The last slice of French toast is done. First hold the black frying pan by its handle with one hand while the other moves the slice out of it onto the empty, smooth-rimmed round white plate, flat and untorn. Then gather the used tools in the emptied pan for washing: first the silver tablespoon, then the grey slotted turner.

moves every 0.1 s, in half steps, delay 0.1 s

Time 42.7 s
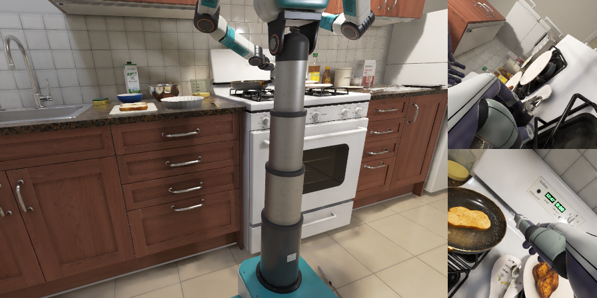C519 R588483614500600501458499591000t564596580i524589610m505592616r486587611l468576596e641457525 L574517581526590534424541449007t515464621i520440622m504443622r488432619l472440608e486448508

R410530535500462500500 Ll501500500
R406534533502462500500 Lt499491497i500504499m500501500l501501500
R404538531502464500500 Lt499493497i500502499m501500500l501504499
R404538531502464500500
R408536531502466500500 Ll501503500
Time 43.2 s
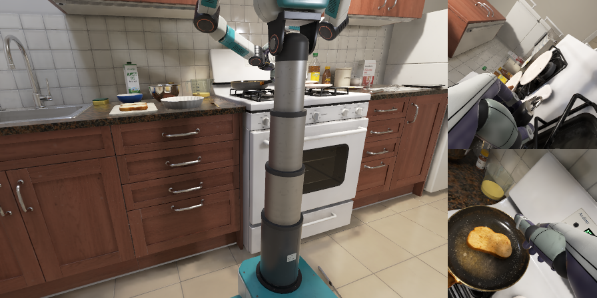C519 R563492624500600499429501571000t564596580i524589610m505592616r486587611l468576596e620455537 L574517581526590534425541449008t515464621i521440622m504442622r488432619l472439608e486448508

R412534529502468502500 Lt500490497i500503499m500502499l502501500
R424530525502472502500 Lt500489496i500504499
R440524520500478500500 Lt500491497i500503499l501504499
R462516512500484498500 Lt499493498i500501500
Lt499492498i500502500
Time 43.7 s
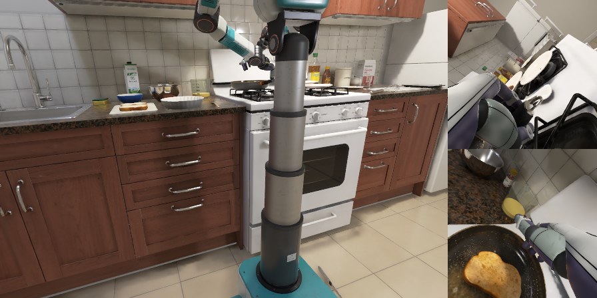C519 R541500631499600500412500548000t564596580i524589610m505592616r486587611l468576596e592443547 L574517581526590534424541449007t515464621i521440622m505443622r488432619l472439608e486448508

Lt500490497i500503499m500503499l502502500
R506502498 Lt500487496i500505499l502501500
L502496496
R500498500 Lt500489496l502505499
R496498500 Lt500494498i500503499m500502499
